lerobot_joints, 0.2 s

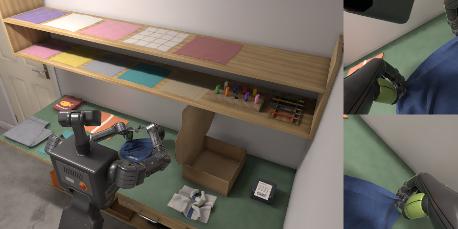R joints 62 6 -62 58 30 -60 38, 659 -6 51, 6 0 -100, 98 20 6, 0, tips 16 43 122, 21 58 125, 4 56 125, -13 53 122, -27 54 109. L joints 43 24 -48 95 10 -89 64, 573 155 55, 7 1 -100, -93 -35 -7, 0, tips 15 -45 122, 21 -52 125, 4 -55 125, -12 -49 122, -27 -51 109. Torso joints 442. Base. Camera -681 -832 1384, 72 38 -58, 47 -88 0
{"right_j1.pos": 61.5, "right_j2.pos": 5.9, "right_j3.pos": -62.3, "right_j4.pos": 57.8, "right_j5.pos": 29.6, "right_j6.pos": -59.8, "right_j7.pos": 37.6, "right_grip.pos": 0, "right_thumb_x.pos": 16.1, "right_thumb_y.pos": 42.7, "right_thumb_z.pos": 122.3, "right_index_x.pos": 21.3, "right_index_y.pos": 57.6, "right_index_z.pos": 124.8, "right_middle_x.pos": 4.1, "right_middle_y.pos": 56.2, "right_middle_z.pos": 124.8, "right_ring_x.pos": -12.9, "right_ring_y.pos": 52.6, "right_ring_z.pos": 121.9, "right_little_x.pos": -27.5, "right_little_y.pos": 54.5, "right_little_z.pos": 108.9, "left_j1.pos": 43.0, "left_j2.pos": 23.6, "left_j3.pos": -48.4, "left_j4.pos": 94.7, "left_j5.pos": 9.6, "left_j6.pos": -88.6, "left_j7.pos": 63.9, "left_grip.pos": 0, "left_thumb_x.pos": 15.1, "left_thumb_y.pos": -44.5, "left_thumb_z.pos": 121.9, "left_index_x.pos": 21.5, "left_index_y.pos": -52.1, "left_index_z.pos": 124.8, "left_middle_x.pos": 3.8, "left_middle_y.pos": -54.8, "left_middle_z.pos": 125.0, "left_ring_x.pos": -12.4, "left_ring_y.pos": -49.1, "left_ring_z.pos": 121.7, "left_little_x.pos": -27.3, "left_little_y.pos": -51.1, "left_little_z.pos": 109.2, "t1.pos": 442.0, "forward.pos": 0.0, "left.pos": 0.0, "turn_left.pos": 0.0}

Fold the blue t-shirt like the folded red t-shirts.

{"right_j1.pos": 61.5, "right_j2.pos": 7.2, "right_j3.pos": -62.0, "right_j4.pos": 61.6, "right_j5.pos": 28.8, "right_j6.pos": -61.7, "right_j7.pos": 38.9, "right_grip.pos": 0, "right_thumb_x.pos": 16.8, "right_thumb_y.pos": 52.9, "right_thumb_z.pos": 118.3, "right_index_x.pos": 20.4, "right_index_y.pos": 50.3, "right_index_z.pos": 122.4, "right_middle_x.pos": 4.7, "right_middle_y.pos": 52.9, "right_middle_z.pos": 123.6, "right_ring_x.pos": -12.9, "right_ring_y.pos": 53.1, "right_ring_z.pos": 121.8, "right_little_x.pos": -27.4, "right_little_y.pos": 55.1, "right_little_z.pos": 108.9, "left_j1.pos": 43.7, "left_j2.pos": 23.7, "left_j3.pos": -47.9, "left_j4.pos": 95.9, "left_j5.pos": 10.0, "left_j6.pos": -89.8, "left_j7.pos": 63.4, "left_grip.pos": 0, "left_thumb_x.pos": 16.3, "left_thumb_y.pos": -52.7, "left_thumb_z.pos": 118.3, "left_index_x.pos": 20.3, "left_index_y.pos": -44.8, "left_index_z.pos": 121.7, "left_middle_x.pos": 4.2, "left_middle_y.pos": -50.0, "left_middle_z.pos": 122.8, "left_ring_x.pos": -12.3, "left_ring_y.pos": -49.5, "left_ring_z.pos": 121.6, "left_little_x.pos": -27.1, "left_little_y.pos": -51.0, "left_little_z.pos": 109.2, "t1.pos": 442.0, "forward.pos": 0.1, "left.pos": 0.0, "turn_left.pos": 0.0}
